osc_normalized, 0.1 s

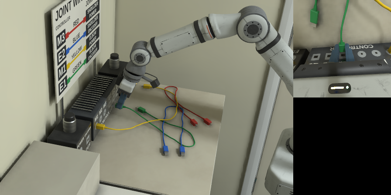R 725 205 55, 29 6 -95, -22 98 0, 15. Camera 103 1393 868, 35 -79 -50, -90 -43 6

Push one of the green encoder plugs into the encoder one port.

[0.024, 0.004, -0.001, 0.000, 0.000, 0.000, 1.00]
